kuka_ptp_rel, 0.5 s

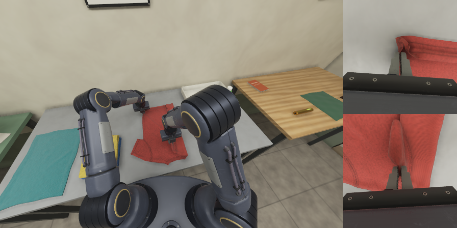R joints -57 49 -31 110 10 36 9, 372 4 57, 0 0 -100, 27 -96 0, 6. L joints 4 58 5 71 -43 42 42, 649 225 17, 26 7 -96, 27 -96 0, 2. Torso joints 499. Base. Head 0 50. Camera 50 1 708, 64 0 -77, 0 -100 0

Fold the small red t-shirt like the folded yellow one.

R: PTP_REL {A1 0.19, A2 -4.27, A3 -2.05, A4 0.48, A5 -2.10, A6 3.22, A7 -1.12}
R: GRIP(7.7)
L: GRIP(0.1)
